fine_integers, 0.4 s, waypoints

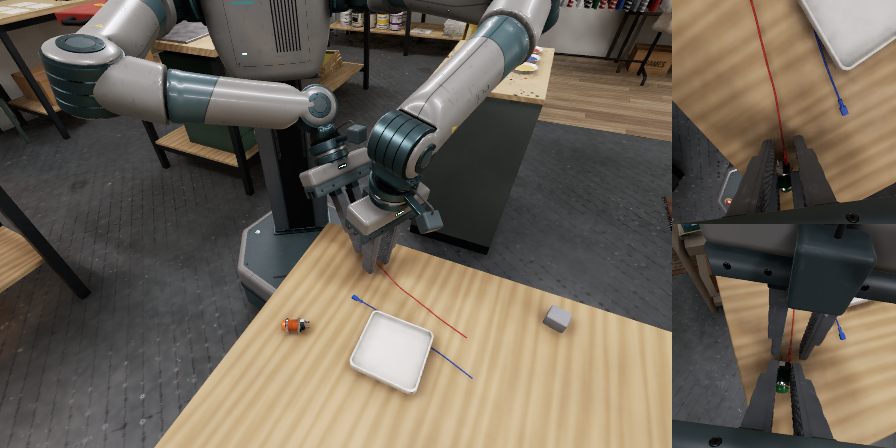R 611 157 27, 48 28 -83, 51 -86 0, 16. L 648 173 16, -12 -7 -99, 51 -86 0, 26. Camera 1068 76 503, -74 5 -68, 10 99 -4
61147,15717,2705,-27725,-7556,-8363,1611,64841,17298,1580,29914,8144,-2120,2591

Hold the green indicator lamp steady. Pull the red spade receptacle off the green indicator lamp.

61151,15715,2628,-27731,-7559,-8343,0,65045,17374,1549,29912,8147,-2127,0
